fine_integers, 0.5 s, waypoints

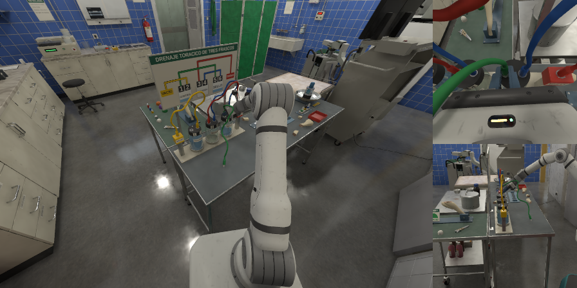R 810 -32 195, 64 43 -64, 56 -83 -1, 14. Base. Camera 4 139 700, 72 -10 -69, -14 -99 0
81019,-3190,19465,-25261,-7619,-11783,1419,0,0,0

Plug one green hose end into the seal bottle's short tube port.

81315,-3007,16201,-25591,-7737,-11326,15,-4,0,0
